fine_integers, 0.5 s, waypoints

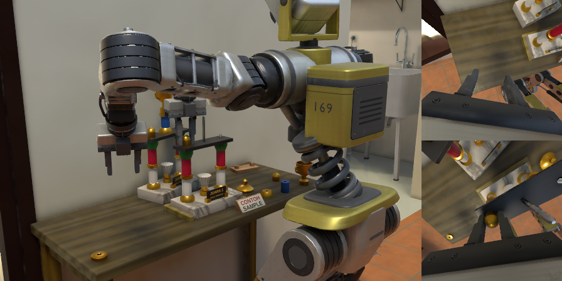R 393 88 218, 0 0 -100, -30 -95 0, 26. L 318 341 205, 37 -20 -91, -48 -88 0, 54. Base. Camera -617 893 532, 72 -65 -24, -67 -74 -1
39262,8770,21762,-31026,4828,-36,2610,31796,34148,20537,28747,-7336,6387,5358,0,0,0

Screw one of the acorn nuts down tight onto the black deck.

39266,8782,21766,-24466,19702,-40,3910,31805,34110,20565,28746,-7339,6395,5358,-4,1,2
